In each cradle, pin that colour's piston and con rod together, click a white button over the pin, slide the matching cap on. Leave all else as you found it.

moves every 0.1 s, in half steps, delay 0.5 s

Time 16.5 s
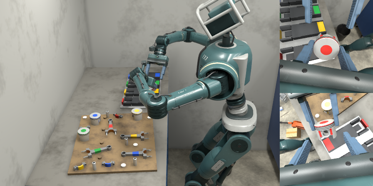C529 R506713680471576442410499544080e566683771 L502718672533565569587508451057e504685562

hold
R499500498
hold
R500500500500500500460
R501500502500500500460
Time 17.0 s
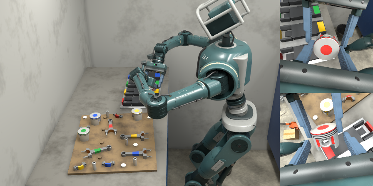C529 R503721675471576442410499544080e562686768 L502718672533565569587508451057e504685562

R501500502500500500460
R500500500500500500460
R500500500500500500460
R500500500500500500490
R500500500500500500490
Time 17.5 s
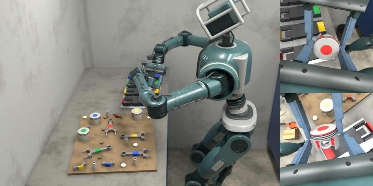C529 R503721674470576442410499544071e561687768 L502718672533565569587508451057e504685562

R500500500500500500490
hold
hold
hold
hold
L501500502500500500523
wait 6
